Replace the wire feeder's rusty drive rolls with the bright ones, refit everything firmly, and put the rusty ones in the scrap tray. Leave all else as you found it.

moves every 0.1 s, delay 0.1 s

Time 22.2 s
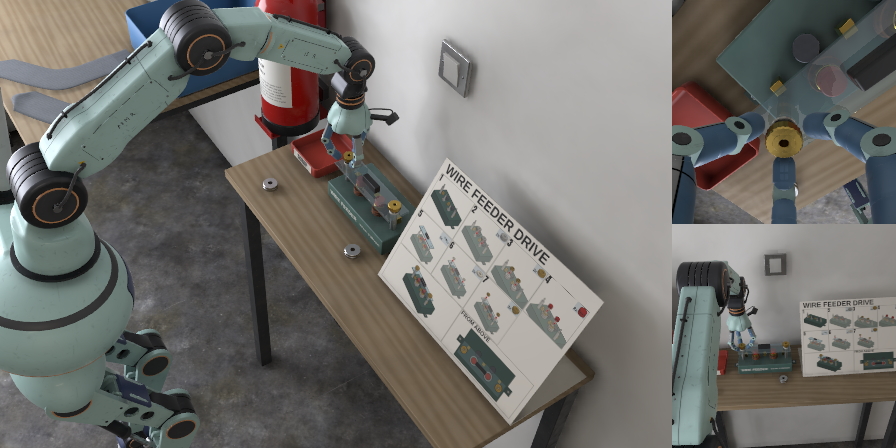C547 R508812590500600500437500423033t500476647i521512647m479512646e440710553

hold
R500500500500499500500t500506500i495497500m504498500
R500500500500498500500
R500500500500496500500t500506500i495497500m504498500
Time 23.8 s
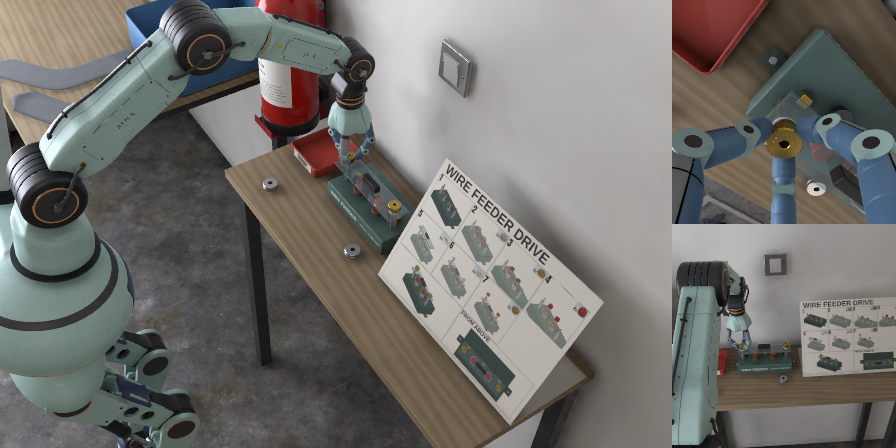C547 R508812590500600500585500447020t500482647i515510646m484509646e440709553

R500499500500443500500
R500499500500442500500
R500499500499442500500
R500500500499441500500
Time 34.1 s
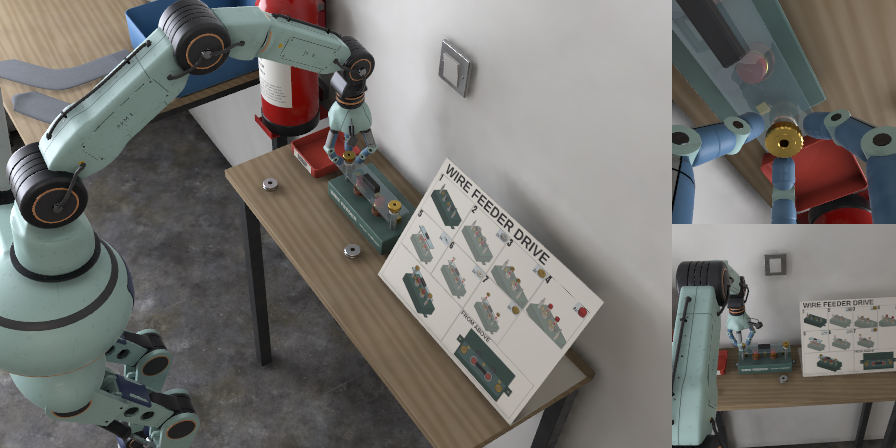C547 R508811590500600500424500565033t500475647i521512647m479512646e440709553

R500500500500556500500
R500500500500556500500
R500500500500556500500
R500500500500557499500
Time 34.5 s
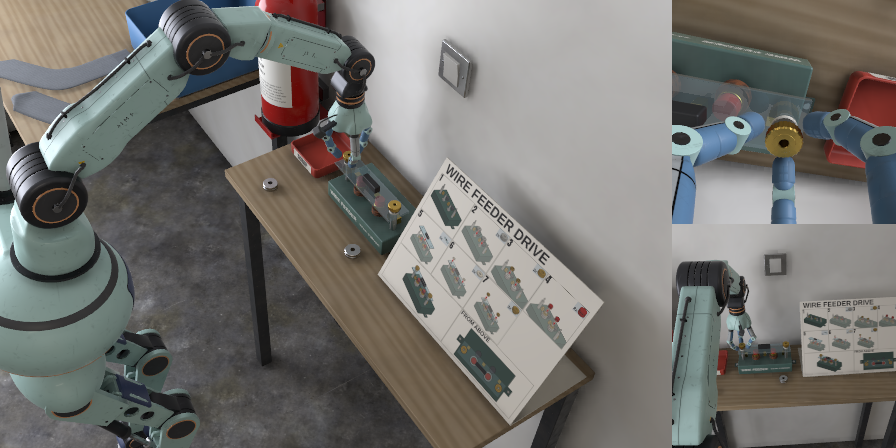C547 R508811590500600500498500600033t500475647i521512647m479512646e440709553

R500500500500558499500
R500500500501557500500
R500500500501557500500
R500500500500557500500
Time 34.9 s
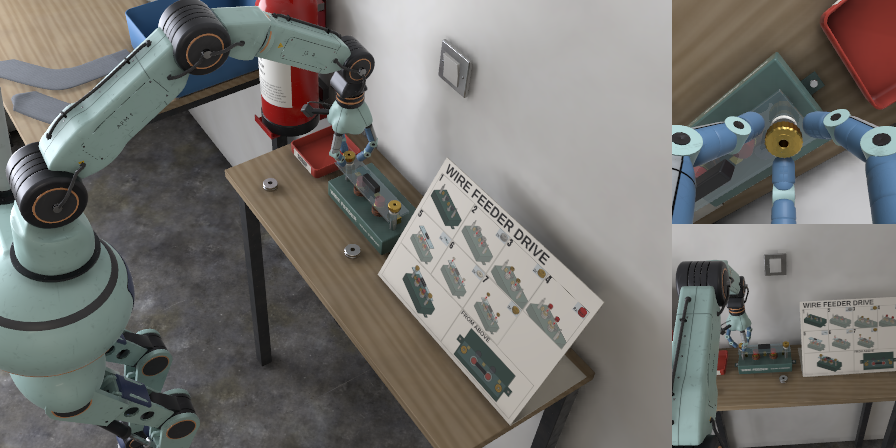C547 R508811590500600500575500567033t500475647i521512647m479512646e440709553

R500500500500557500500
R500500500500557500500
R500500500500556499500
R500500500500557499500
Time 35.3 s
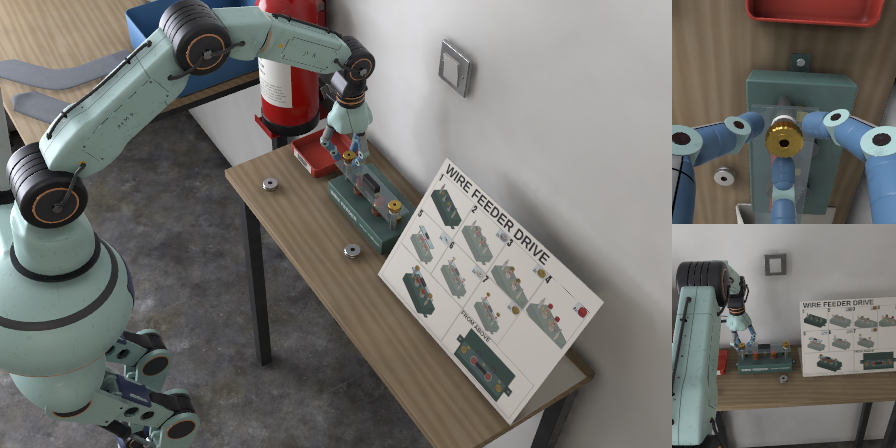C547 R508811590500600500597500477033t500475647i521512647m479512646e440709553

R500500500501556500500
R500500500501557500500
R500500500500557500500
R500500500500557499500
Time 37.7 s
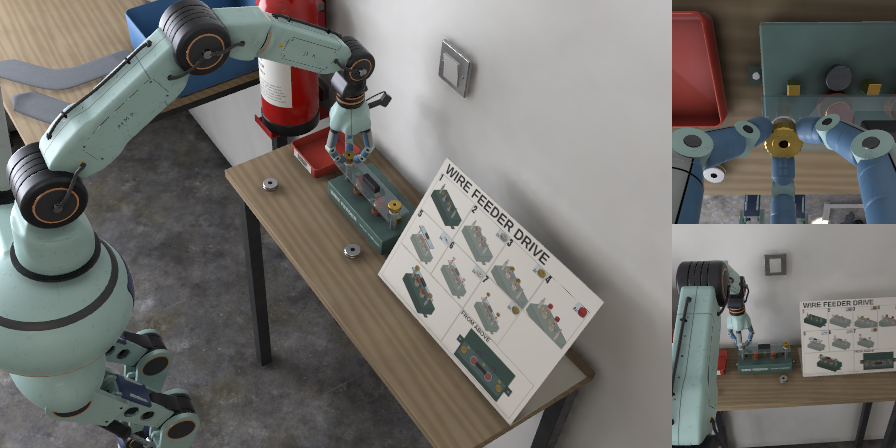C547 R508811590500600500524500403020t500482646i515510646m483509646e440709553

R500499500500442500500m520490488
R500499500499441500500
R500499500499442500500
R500499500500441501500
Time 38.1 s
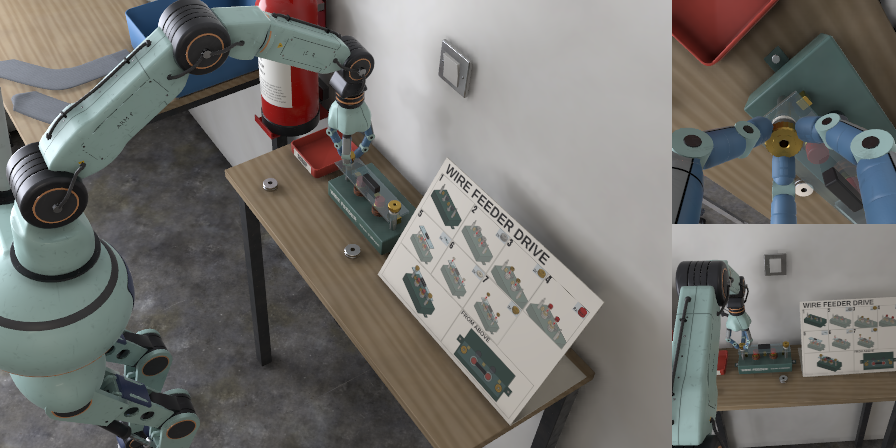C547 R508811590501600500590499456020t500482646i515509646m484509646e439709553

R500499499500442501500
R500499499500442500500
R500499500500443500500
R500499500499442500500
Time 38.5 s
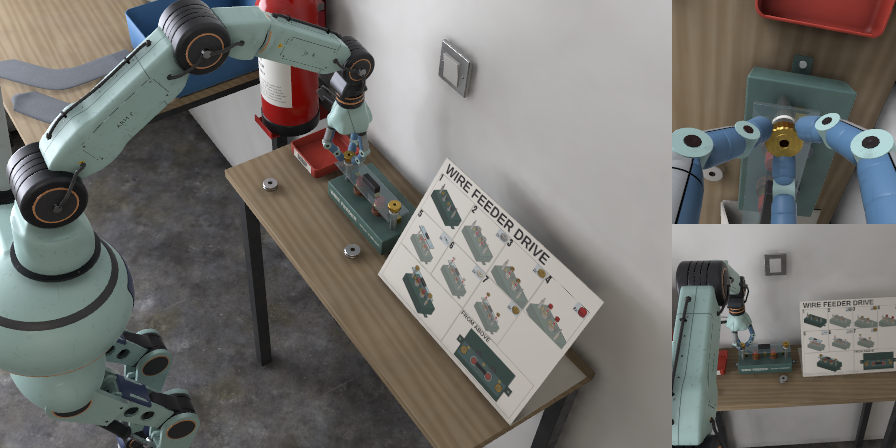C547 R508811590500600500592500540020t500482646i515509646m484509646e439709553

R500498500499441500500
R500498500500441500500
R500499500500442501500
R500500500499441501500
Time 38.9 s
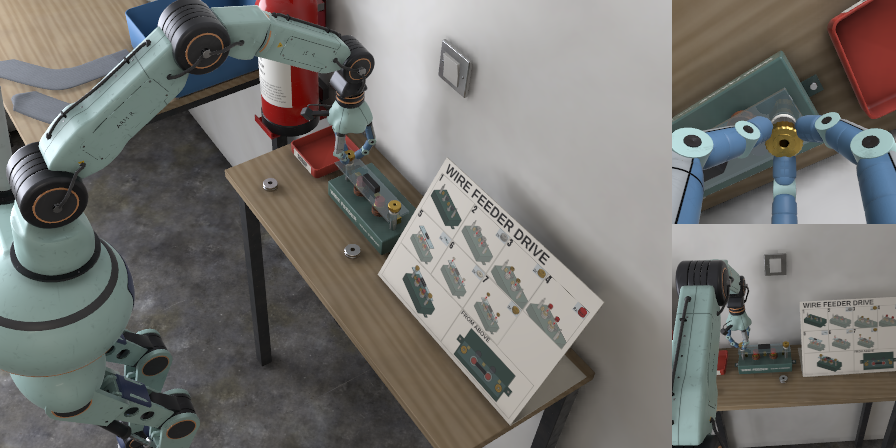C547 R508811590500600500527500596020t500482646i516508647m485510646e439709553

R500500500499442500500i479488487m518489489
R500499500500442500500
R500499500500442500500
R500500500500442500500
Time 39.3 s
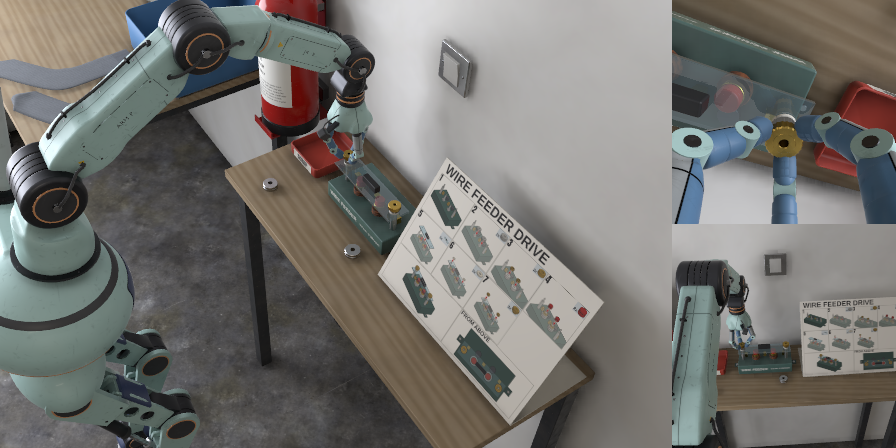C547 R508810590500600500435500576020t500482646i516508646m485509646e439709553

R500500500500442500500
R500500500500442500500
R500499500499444500500
R500500500499454500500
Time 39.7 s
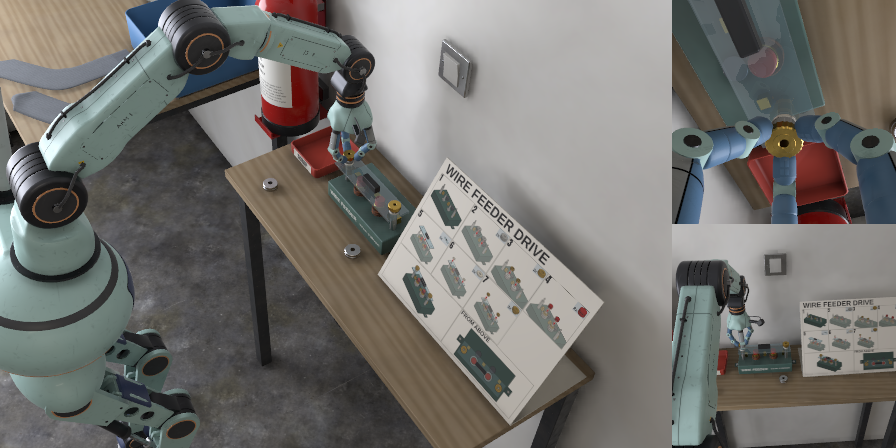C547 R508810590500600500401500510020t500482646i516508646m485509646e439709553

R500500500500465500500m517488490
R500500500500480500500
hold
Rt500514493i482490490m515490491
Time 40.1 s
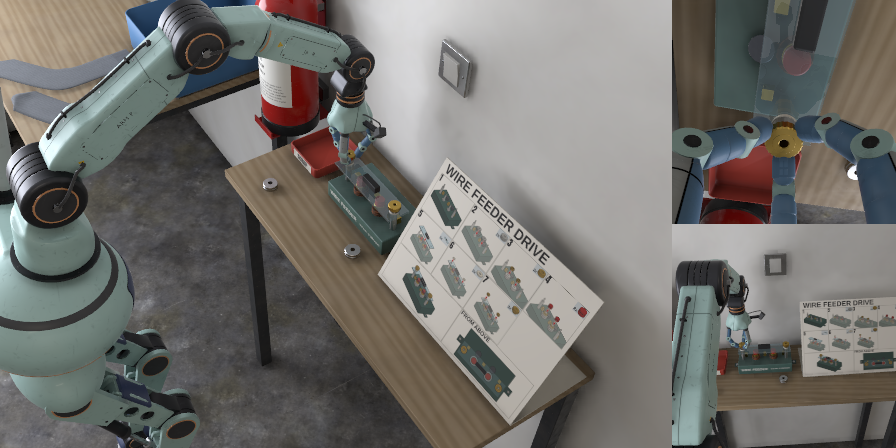C547 R508810590500600500403500477020t500482646i515509646m484509646e439709553

Rt500511495i486492492m512492493
R500499500i486491492
R500494500m513492493
R499489499500502500500
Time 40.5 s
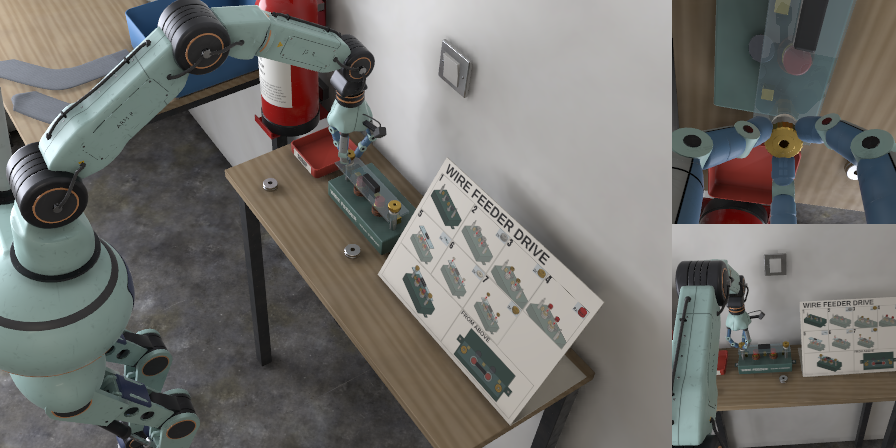C547 R508809590500600500403500477020t500482646i515509646m484509646e439709553

R495487496500511500500
R490490491500524500500
R483501485500537500500
R477514480500547500500t500513494i484490491m515491492
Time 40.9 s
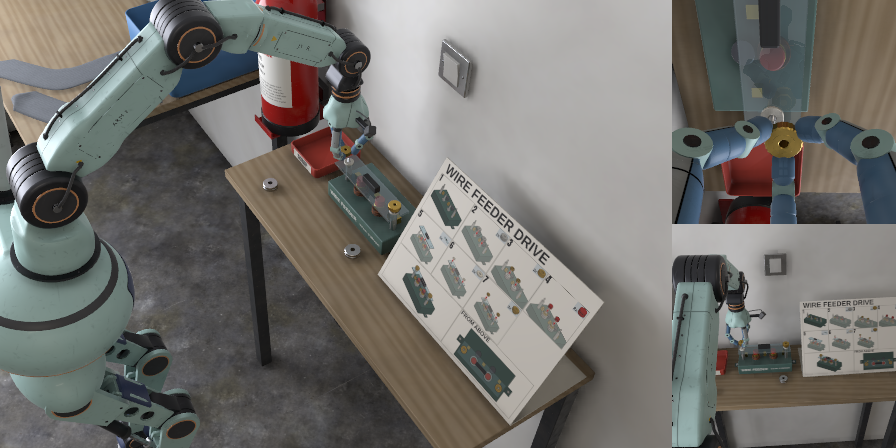C547 R504806586500600500401500511020t500482646i515509646m484509646e436703550

R474522478501553500500t500515493i482489489m517490490
R473525478501554500500t500516492i480488488m519489489
R474526478500554500500
R475526478500555501500
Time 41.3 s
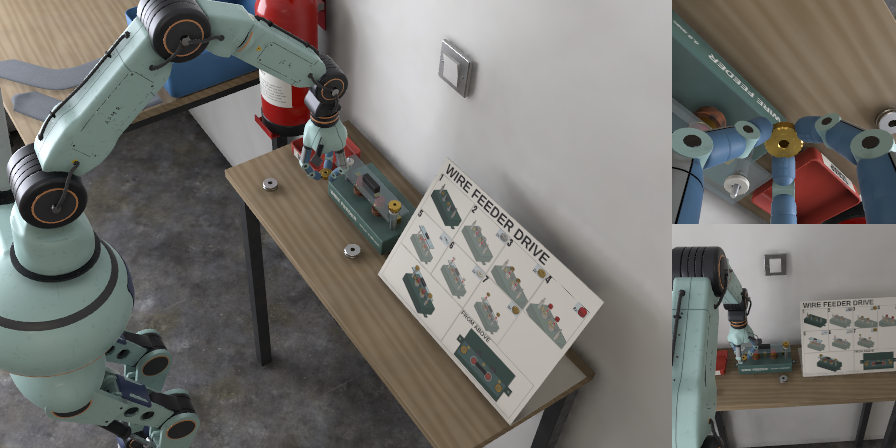C547 R493817576501600500439500579020t500482646i515509646m484509646e432698547

R476527479500555501500
R477530480500555500500
R482531485500551500500
R488530490500543500500
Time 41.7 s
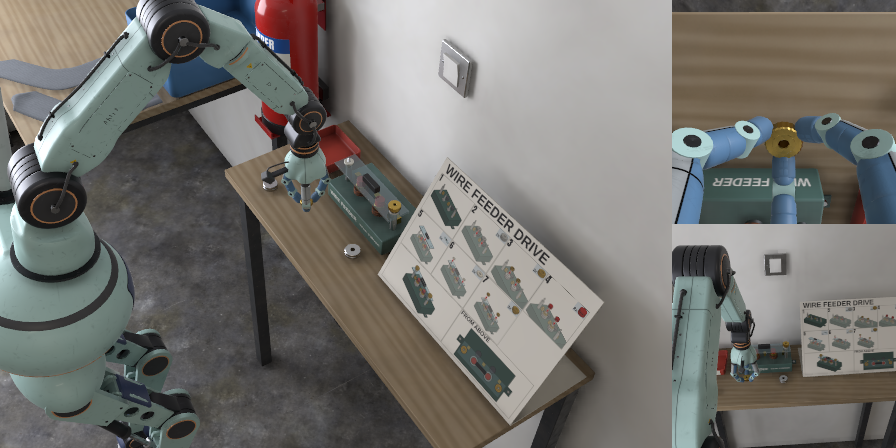C547 R483830568500600500515500599020t500482646i515509646m484509646e434699546

R494524495500526500500
R498516498
R500509500
R500506500t500511495i486491492m513492493
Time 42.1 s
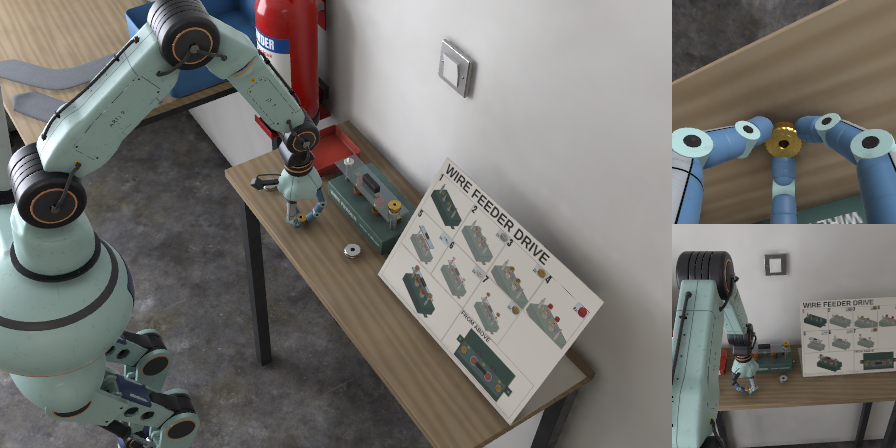C547 R482838567500600500537500593020t500482646i515509646m484509646e437703547

Rt500512495i485490492m514492493
Rt500514493i483489490m516491491
Rt500516493i481488489m518490490
Rt500516492i481488488m519489489
R500503501t500512495i485490492m514491493
Rt500504498i495497498m505497498
Rt500499500i501501500m499501500
Rt500497500i503502500m497502500
Rt500495500i504503500m496503500
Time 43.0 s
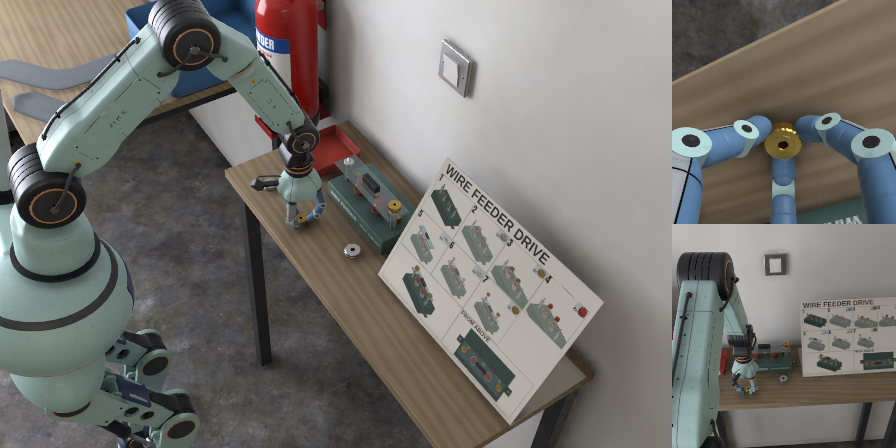C547 R482838567500600500537500593023t500480647i516509646m483509646e437703547

Rt500493500i507504500m494504500
Rt500492501i507504501m496503501
Rt500493501i507504501m496502501
R500500500t500495501i506503501m497502501
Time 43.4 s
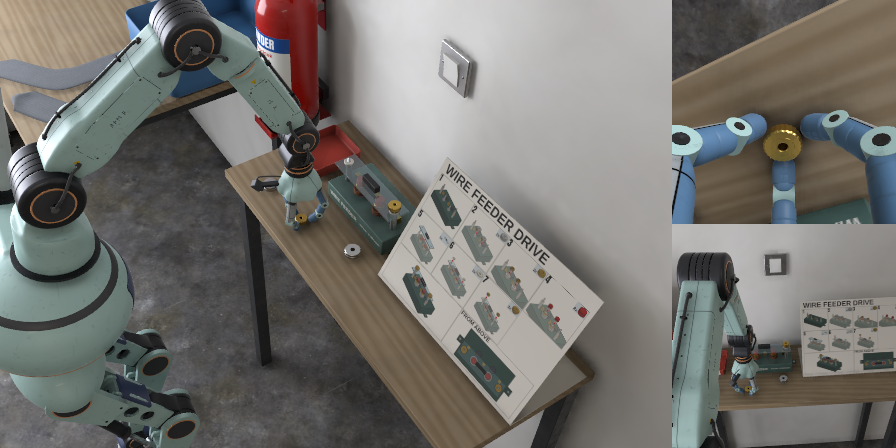C547 R482838567500600500537500593034t500475646i521512646m478512646e437703547

R500494500t500496501i505503501
R501485499500503500500i503502500m499501500
R506473498500518500500t500507498i491495497m509495497
R512466496499535500500t500514495i482490493m517490493
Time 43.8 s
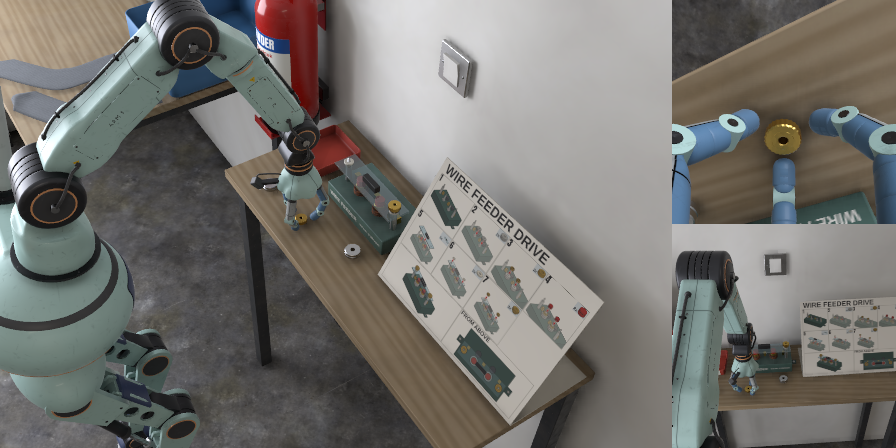C547 R482834566500600500542500591042t500471647i526515646m476514646e434699545

R521465494499544499500t500502500i498499500m502499500
R529469492499547498500i504503503m494503503
R536473490499548497500
R538477489499548496500
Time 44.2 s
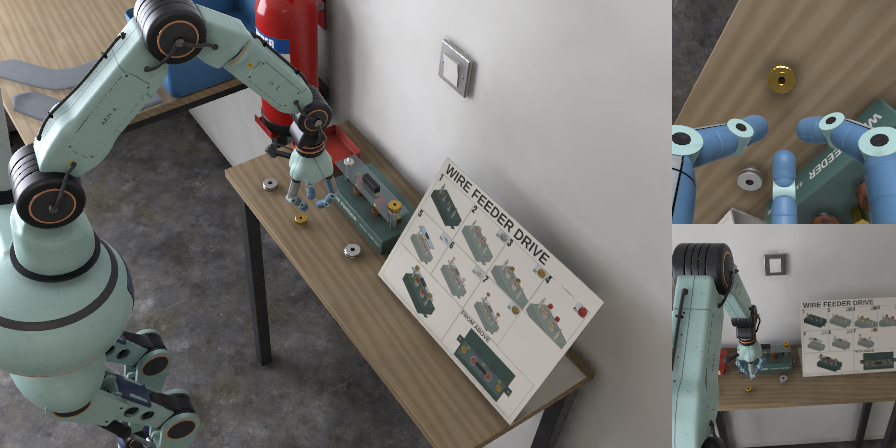C547 R492819564502600498589499546031t500475646i520512646m481511646e433696542

R538480490499547496500
R539480489500547495500i501500500m499501500
R539480489500547494500
R539480489501548494500
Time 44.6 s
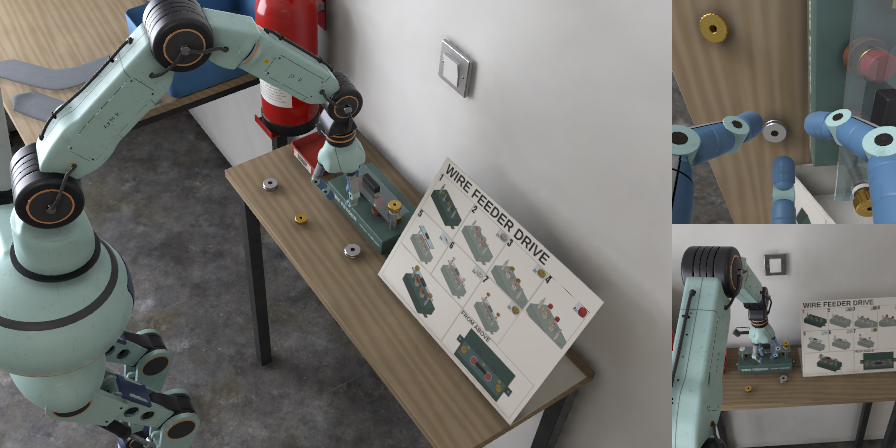C547 R509810559506600495597493478036t500474647i522513647m478513647e437700540

R539481489501547494500
R539484489502546495500
R534492491502540495500
R527501492502532496500
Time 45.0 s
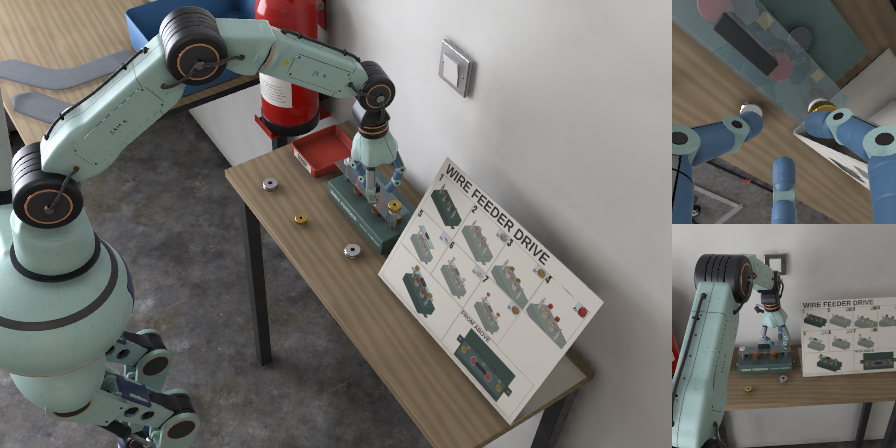C547 R528803554508599492554489417036t500474647i522513647m478513647e444708538

R515509496502521497500
R505513499501511498500
R501509500500505499500
R500503500
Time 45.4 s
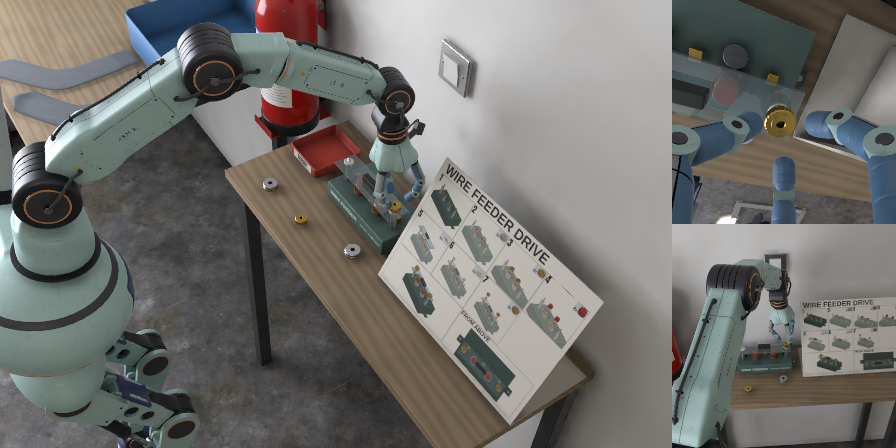C547 R532807552509599492535489407036t500474647i522513647m478513647e448712538

hold
hold
R500504500502516498500t500501500i499499500m501499500
R499507500503533497500t500505499i494496498m506496498
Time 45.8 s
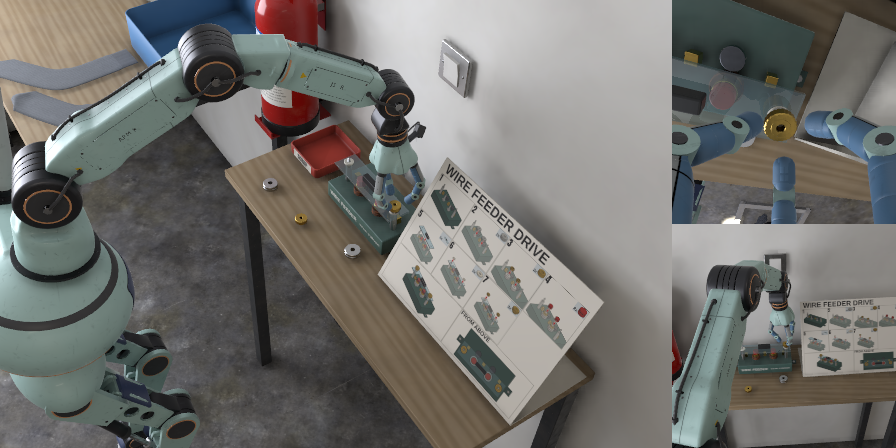C547 R532808552509599492518490402035t500475646i522513647m478513647e448712538

R499509500504540497500t500501500i499499500m501499500
R500509501504540496500
R500508500503538496500
R500507500503533497500
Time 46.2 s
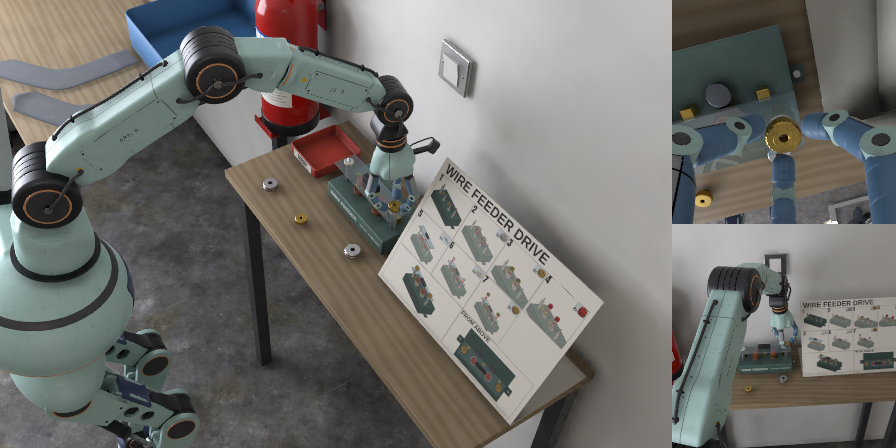C547 R531811552509599492467495406032t500476646i521512647m479512647e448713538

R500505500502520498500
hold
hold
hold
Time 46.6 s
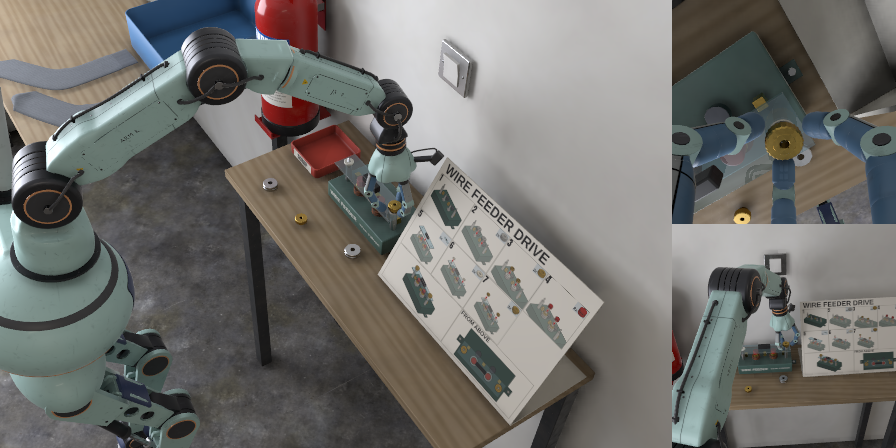C547 R531812552509599492451497413033t500476646i521512647m479512647e449714538

Rt500505500i495498500m505498500
hold
Rt500505500i495498500m505497500
Rt500505500i495497500m505497500
Rt500503499i495497498m505497498
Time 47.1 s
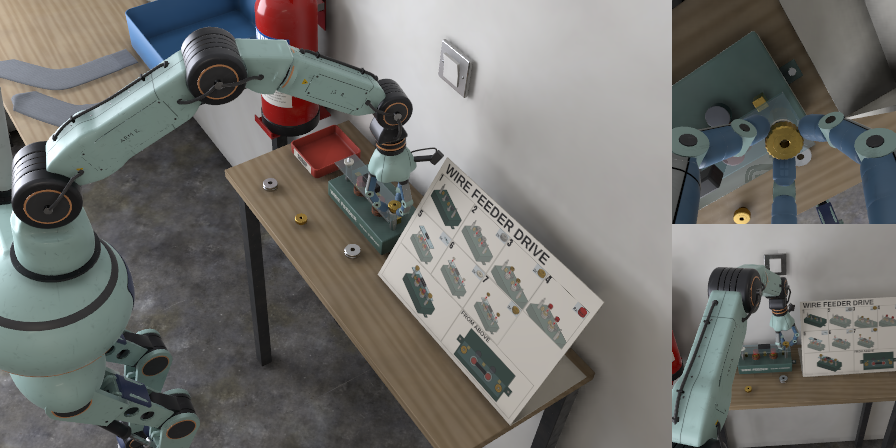C547 R531812552509599492451497413024t500480647i517510648m483510648e449714538

Rt500509496i488493493m512493493
Rt500515492i481489488m519489488
Rt500516492i480488487m520488487
R500499500500499501500t500515492i481488488
R500499500499491501500m519489488
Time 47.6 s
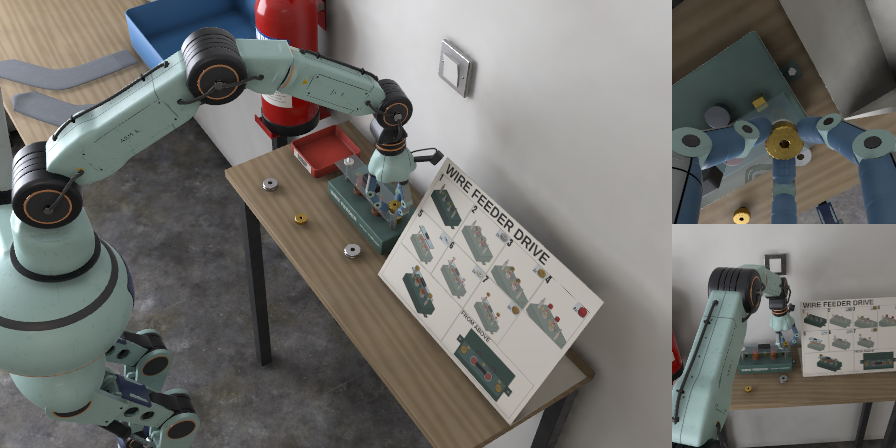C547 R531813552509599492452497412021t500482646i516510646m484509646e449714538

R500499500498480502500
R500499500497463503500
R500499500495449504500
R500499500494444505500t500514493i482486488m520491488
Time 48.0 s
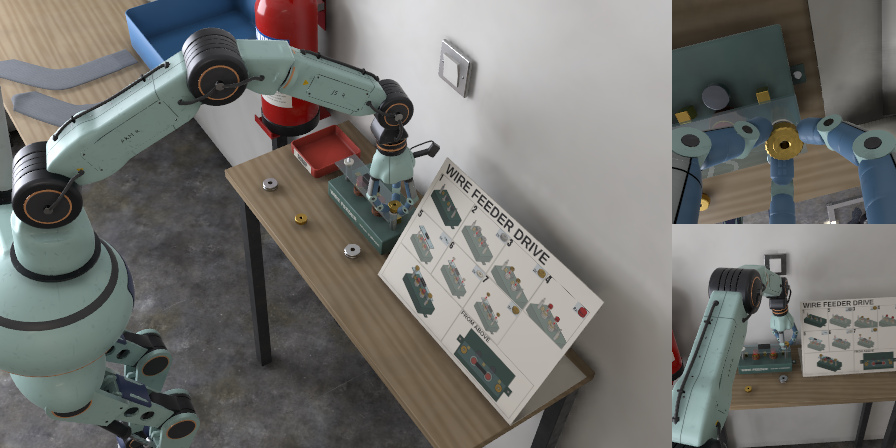C547 R532813552509599492502492400021t500482646i515511646m483508646e449714538

R500499500495442505500
R500499500495441505500m521492488
R499499500494442505500
R500499500494442505500i483486489
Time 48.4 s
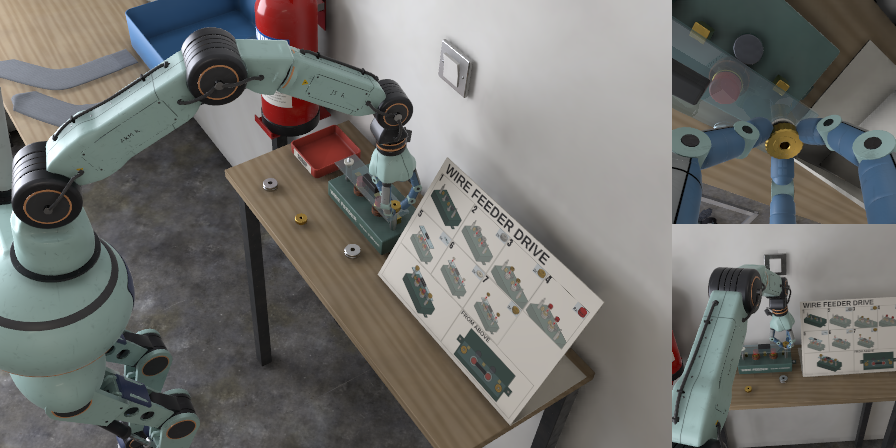C547 R531812552509599492577488438020t500482646i515511646m484509646e449714538

R500499500494441506500
R500499500494442505500
R500499500494441505500
R500499500495442505500
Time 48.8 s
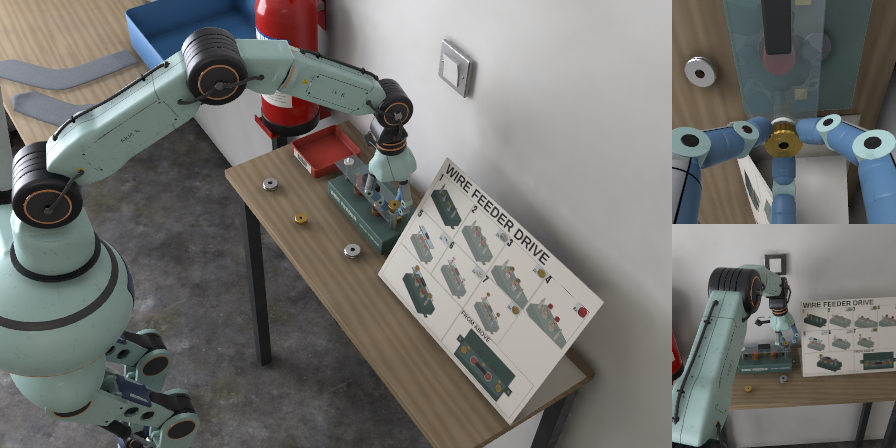C547 R531812552509599492597493522020t500482646i515510646m484509646e449714538

R500499500495442505500i484486489
R500499500494441505500
R500499500494442505500
R500499500494442505500
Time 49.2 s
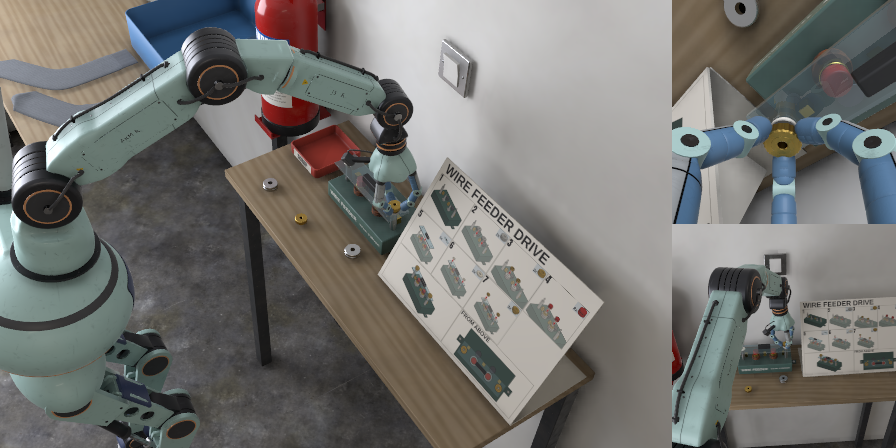C547 R531812553509599492546503589020t500481646i515509645m484509646e449714538

R500499500494442505500i485487491m520491489
R500499500494442505500
R500499500494442505500
R500499499494442505500
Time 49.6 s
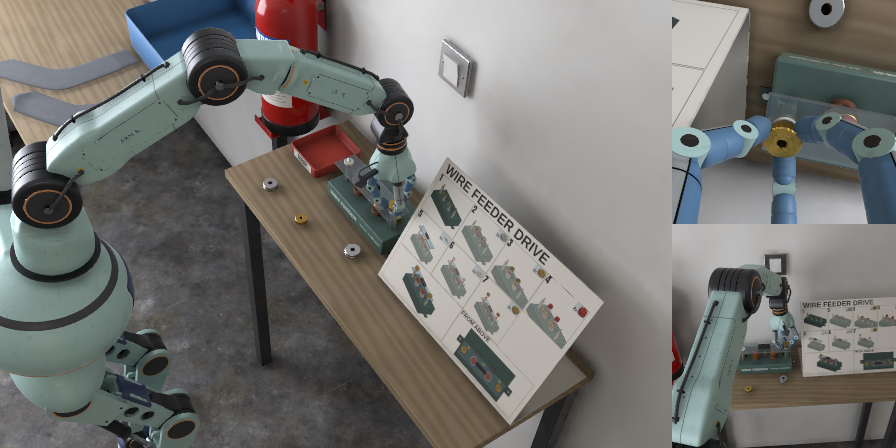C547 R531812553508599492461511592020t500481646i516508646m485509646e449714538

R500499499494441505500
R500499500495442505500
R500500500495443504500t500516492i483488489m518491490
R500500499496453503500
